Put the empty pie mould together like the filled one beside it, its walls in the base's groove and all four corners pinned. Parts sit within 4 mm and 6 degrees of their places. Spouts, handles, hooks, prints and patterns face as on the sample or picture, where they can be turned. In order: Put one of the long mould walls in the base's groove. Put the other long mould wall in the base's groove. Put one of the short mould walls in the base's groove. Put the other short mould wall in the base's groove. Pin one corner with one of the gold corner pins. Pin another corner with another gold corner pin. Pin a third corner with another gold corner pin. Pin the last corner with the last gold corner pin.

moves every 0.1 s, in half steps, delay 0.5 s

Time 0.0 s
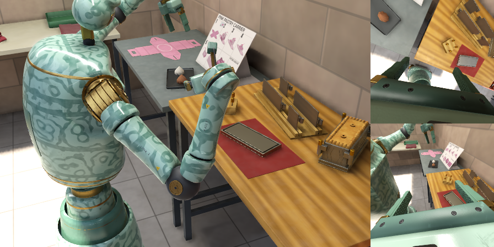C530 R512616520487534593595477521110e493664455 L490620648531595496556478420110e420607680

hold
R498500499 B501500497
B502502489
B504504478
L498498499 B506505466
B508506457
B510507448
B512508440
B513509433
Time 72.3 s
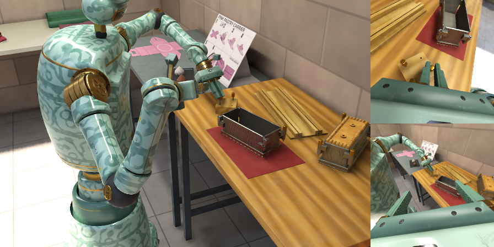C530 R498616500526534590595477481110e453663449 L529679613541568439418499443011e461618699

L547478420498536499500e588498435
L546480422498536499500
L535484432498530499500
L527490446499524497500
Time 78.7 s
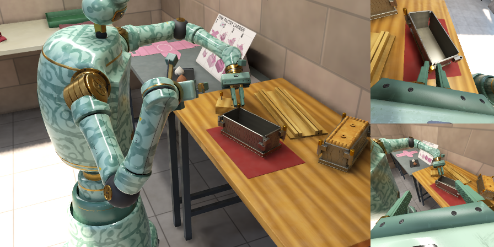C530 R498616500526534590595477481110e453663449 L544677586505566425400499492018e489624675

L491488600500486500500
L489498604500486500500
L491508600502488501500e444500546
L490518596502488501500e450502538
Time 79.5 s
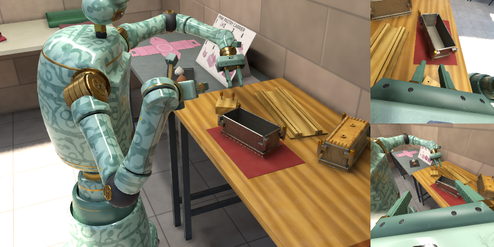C530 R498616500526534590595477481110e453664449 L543666610515566427402500480033e473619692

L499508508
hold
hold
L498500499
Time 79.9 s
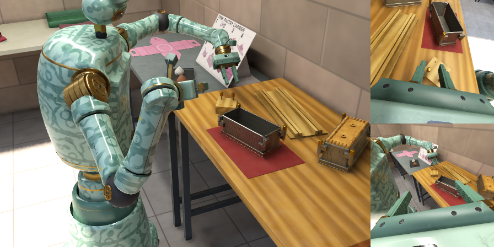C530 R498616500526534590595477481110e453664449 L542672626520567429404499473033e466622696

hold
L500500500500498500500
hold
hold
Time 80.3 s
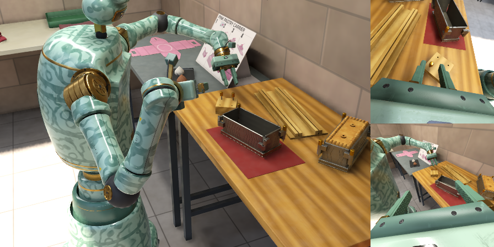C530 R498616500526534590595477481110e453664449 L542674627520567429404499472033e466622696

L500506496
L505516489
L508526482
L510534476501500498495
L507530479
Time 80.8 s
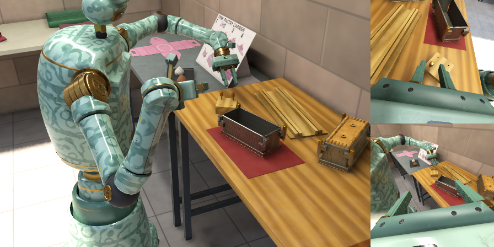C530 R498616500526534590595477481110e453664449 L542674627520567429404499471033e466622696

L504518486
L500508494
hold
hold
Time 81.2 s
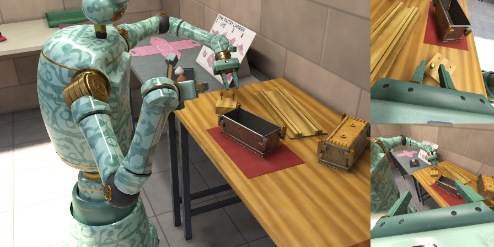C530 R498616500526534590595477481110e453664449 L543680624521567429404499472030e469624694

L500498500500498500472
hold
hold
hold
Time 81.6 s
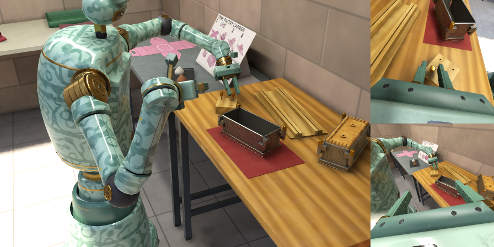C530 R498616500526534590595477481110e453663449 L544682622521567429404500472028e470626693

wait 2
L499490502
L498478499
L498462499
L497448497
L495432485500494500500
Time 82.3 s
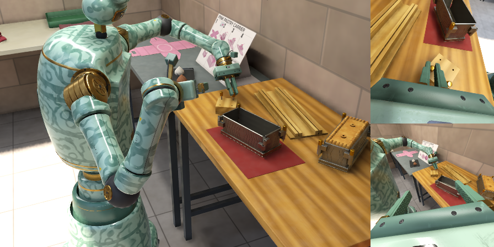C530 R498616500526534590595477481110e453664449 L544682622521567429404500471011e470625694

L493426471499486502500e489464506
L483446443500482500500e498464499
L473472415500478500500
L469484403498476499500
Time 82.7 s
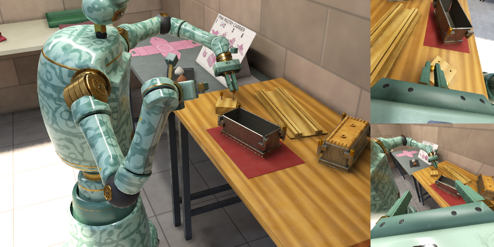C530 R498616500526534590595477481110e453664449 L544674622522568429404500471011e469623694

L467486402497476501500
L467486404497476501500
L465488403498476499500
L466488406498476499500
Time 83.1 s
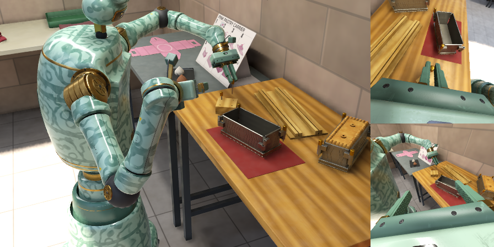C530 R498616500526534590595477481110e453663449 L540663610531568434409500458011e469615694

L470486412497474501500
L476490423498478499500
L480496440498482499500e545492434
L489504465498488499500
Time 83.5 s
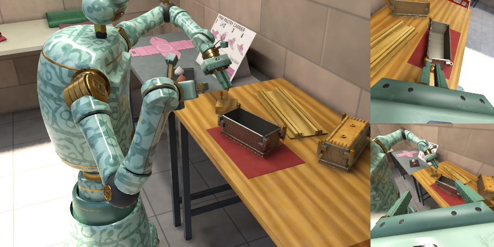C530 R498616500526534590595477481110e453664449 L532661588543567440418501442011e478608685

L495510487
L498510499500498500500
L499506502
hold
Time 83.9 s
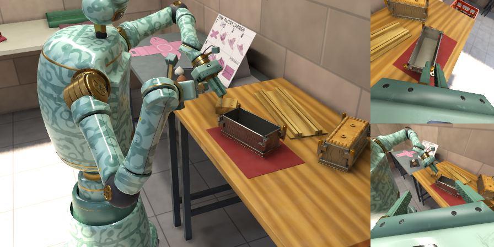C530 R498616500526534590595478481110e453663449 L527659571553567447429500429011e490606671

hold
hold
hold
hold
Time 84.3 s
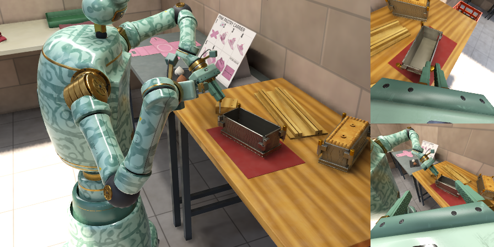C530 R498616500526534590595477481110e453663449 L526661570554566448431500427011e492607669

L497500501500498500500
L497504503499498497500
L495506507
L495508507499500497500
L497510503
L500510500
L500510500
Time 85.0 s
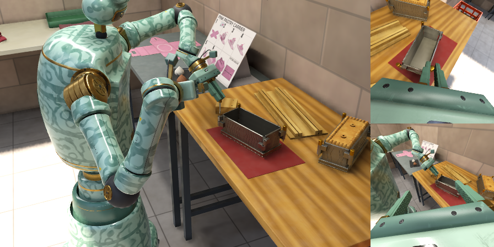C530 R498616500526534590595477481110e453663449 L526661570555566449432500427011e492608669

L500510500
L497510501
L497510501
L500510500
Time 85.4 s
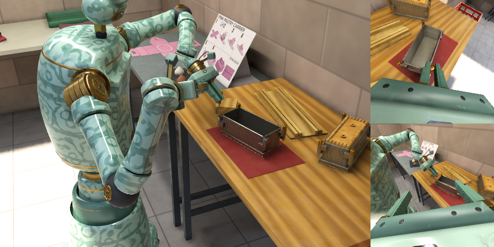C530 R498616500526534590595477481110e453664449 L525663571556565448432500427011e492610670

L501510498
L499508497
L497508497
L497508497
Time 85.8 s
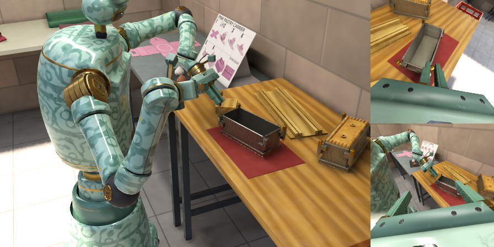C530 R498616500526534590595477481110e453663449 L525666571556565448432500427011e492612670

L499508497
L498510499
L498510499
L498510499
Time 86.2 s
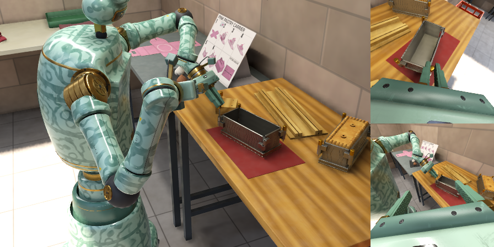C530 R498616500526534590595477481110e453663449 L525668570556565448432500427011e493614669

L499510502e501500498
L499510502e501500498
L500508500e501506498
L500510500
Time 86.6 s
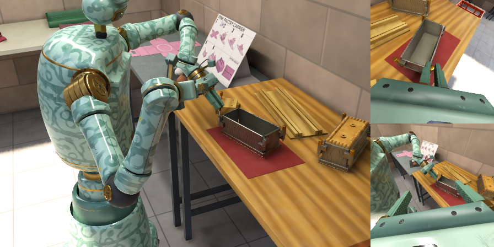C530 R498616500526534590595477481110e453663449 L525670570556565448432500427011e493615668

L500510500e499526502
L499510502e495548511
L499508502e494546510
L499504502499500502500e496524505
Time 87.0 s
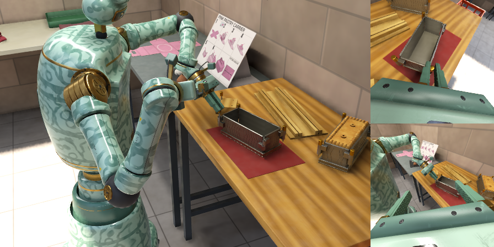C530 R498616500526534590595477481110e453663449 L525672570556565448432500427011e493616668

hold
hold
L500500500
hold
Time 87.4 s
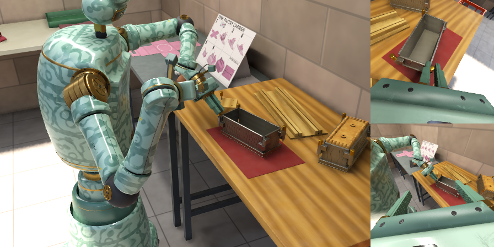C530 R498616500526534590595478481110e453663449 L525675570556565448432500427011e493624670

L499500502e501492498
L499500502e501490498
hold
hold
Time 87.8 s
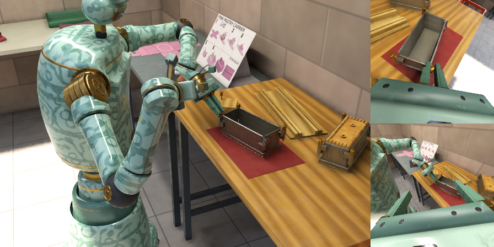C530 R498616500526534590595477481110e453663449 L526675570555565448432500427011e493625670

L500500500500502500500
L498502499500510500500
L498504499500518500500
L498506499500518500500
L498508499500516500500
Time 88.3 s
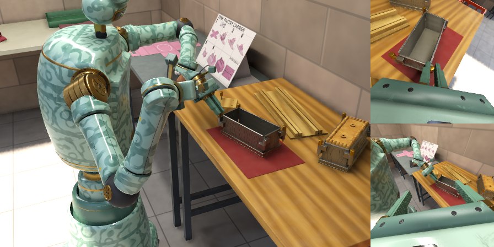C530 R498616500526534590595477481110e453663449 L526675570555565448432500427011e493623670

L498510499500512500500
L500500500500500500500
hold
hold
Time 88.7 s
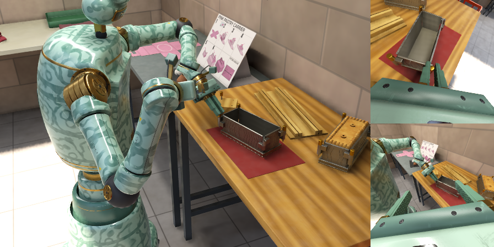C530 R498616500526534590595477481110e453663449 L526676570550565444425500433011e491624672

hold
hold
hold
L500500500500500500510
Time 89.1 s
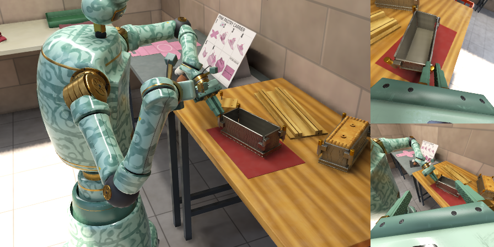C530 R498616500526534590595477481110e453664449 L525676570548565441422500437011e491624673

L500500500500500500507
hold
hold
hold
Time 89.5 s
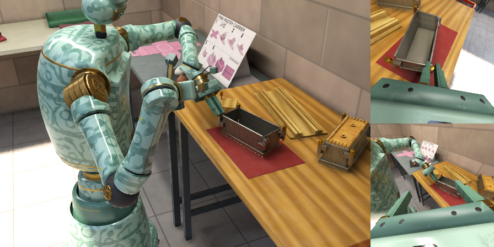C530 R498616500526534590595477481110e453663449 L525676570548565441422500437011e491624673

hold
L498490499
L497478501
L499462502500498500500
L499450508500496500515
L499454539500492500500e476468531
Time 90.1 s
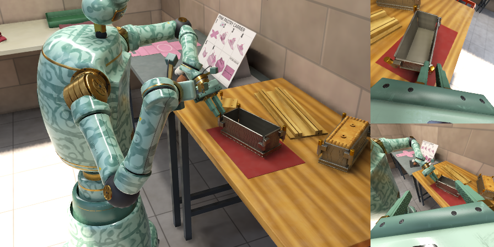C530 R498616500526534590595477481110e453663449 L526676570548565441422500437018e491624673

L499466571500486500500e457472551
L497482590501484503500e443486565
L498494599501484503500e431498567
L499500601502482501500e425504566
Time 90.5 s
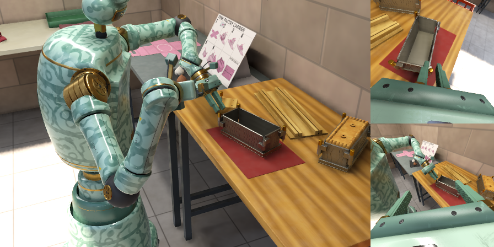C530 R498616500526534590595477481110e453663449 L525669571549565442423500436018e490619674

L497502601502482501500e420506562
L497504601502484501500e416512556
L499504601500484500500e412512550
L496510598499482502500
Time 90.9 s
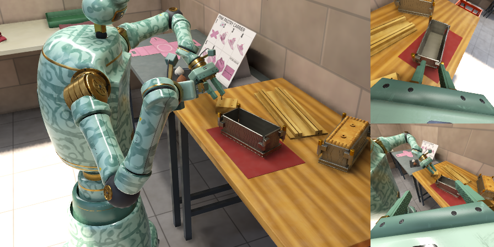C530 R498616500526534590595478481110e453663449 L525664589555566448431500427033e478616687

L497518590501484503500
L498528573502486501500
L500532552502488501500
L500526530502492501500
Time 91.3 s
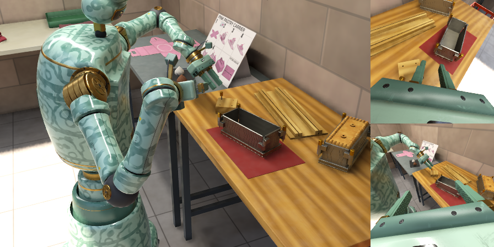C530 R498616500526534590595477481110e453664449 L525665611561566456441500419033e459618700

L498516514
L499508508500498500500
hold
hold
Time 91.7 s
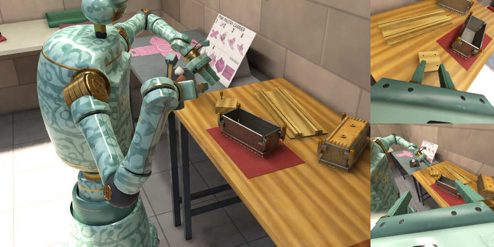C530 R498616500526534590595477481110e453663449 L525670628565567463450500413033e446622705

hold
hold
L505508498500502500500
L513516495500506500500
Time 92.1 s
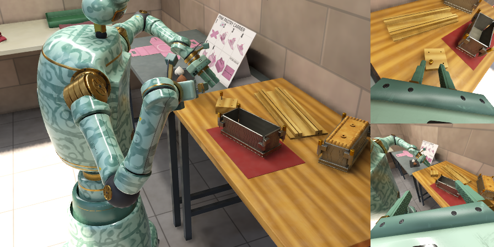C530 R498616500526534590595477481110e453663449 L525673630565567464452500412033e444623705

L524528490500510500500
L528536486499512502494
L523532486500508500500
L515518489500504500500
L507508494
hold
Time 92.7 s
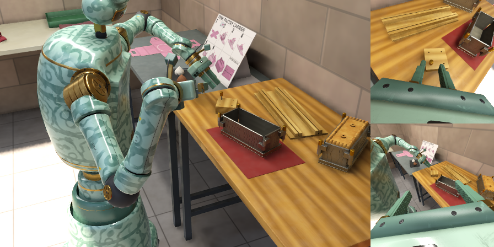C530 R498616500526534590595477481110e453663449 L527676629564567462449500414033e448623704

hold
L500498500500500500473
hold
hold
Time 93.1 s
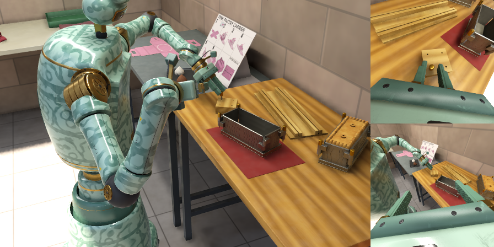C530 R498616500526534590595477481110e453663449 L532682626561568458444499417027e454624702

hold
hold
hold
L499490502
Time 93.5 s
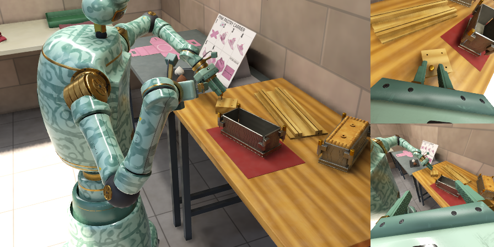C530 R498616500526534590595477481110e453663449 L532682626561568458444499417012e454624702

L499478502
L498462499e496486500
L499448497e496480500
L500428494500502500500e492478503
L504416486500506500500e500474500
L511422459500510500500
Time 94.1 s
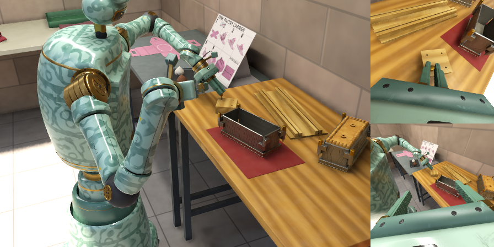C530 R498616500526534590595478481110e453663449 L532680626561568459444499417011e453623702

L520438430500514500500
L529464410500514500500
L531482400500514500500
L529490399500512500500
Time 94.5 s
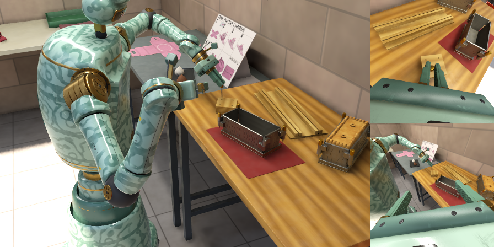C530 R498616500526534590595477481110e453664449 L532667625560568458444499417011e452618703

L529490399500512500500e580476434
L530490398500514500500e573476429
L530492398500514500500
L529492399500512500500
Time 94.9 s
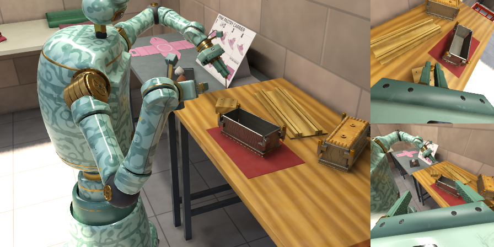C530 R498616500526534590595477481110e453664449 L537656609555568453435499424011e469611694

L529492399500512500500
L529492399500512500500
L531490400500512500500e543496412
L531490400500514500500e538500410
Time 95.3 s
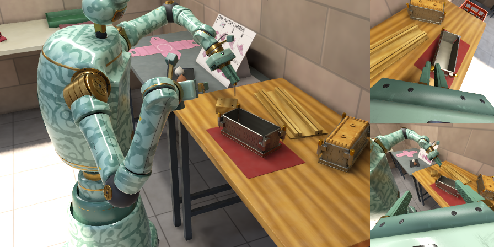C530 R498615500526534590595477481110e453663449 L543654587550569448428499431011e485607678

L531492400501514498500e533506405
L529494404501512498500e527512403
L527500409500512500500e520516406
L523518429498510499500
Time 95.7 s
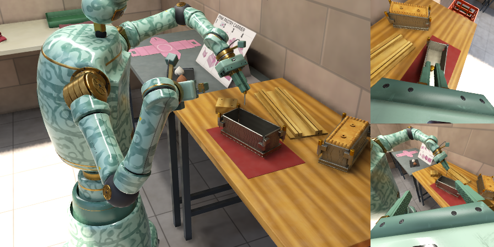C530 R498616500526534590595477481110e453663449 L550653564544570444422499438011e497606658

L515536454499508497500
L508534480
L503524497500502500500
L499512502
